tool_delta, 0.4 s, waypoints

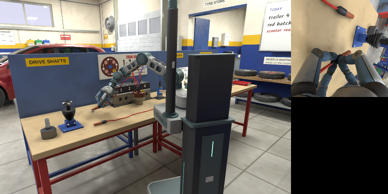R -350 411 1320, -47 75 -46, -87 -49 8, 12, tips 0 -22 155, 8 0 148, 0 9 149, -24 0 156. Base. Camera 500, 0 26 97, 100 1 0

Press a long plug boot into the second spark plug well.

R473506374519459472488t500530481i472500476m500472476r548501460 B500500500
